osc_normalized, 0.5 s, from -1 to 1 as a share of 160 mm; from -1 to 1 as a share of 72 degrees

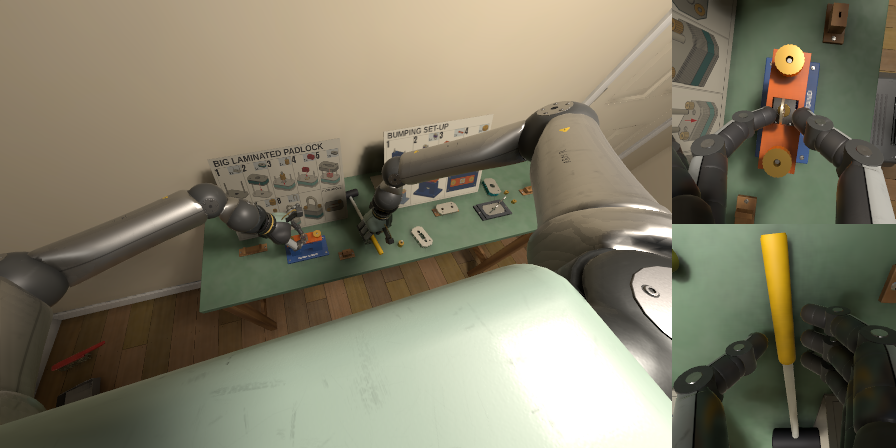R 463 -261 882, 5 2 -100, -9 100 1, 27, tips 0 -23 144, 23 23 147, 0 22 147, -23 21 146. L 480 -7 963, 9 -50 -86, -100 -1 -9, 13, tips 0 16 145, 23 -102 129, 0 -14 146, -23 -99 132. Base. Head -16 58. Camera 121 -20 1600, 50 -15 -85, -28 -96 0

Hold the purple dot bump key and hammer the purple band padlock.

[0.001, -0.005, -0.081, -0.006, 0.004, 0.010, 0.57, 0.000, 0.000, 0.000, 0.000, 0.000, 0.000, 0.000, 0.000, 0.000, 0.000, 0.008, 0.002, 0.002, -0.007, 0.007, 0.178, -0.006, -0.002, 0.79, 0.000, 0.000, 0.000, 0.000, 0.000, 0.000, 0.000, 0.000, 0.000, 0.000, 0.000, 0.000, 0.000, 0.000, 0.000, 0.000, 0.000]
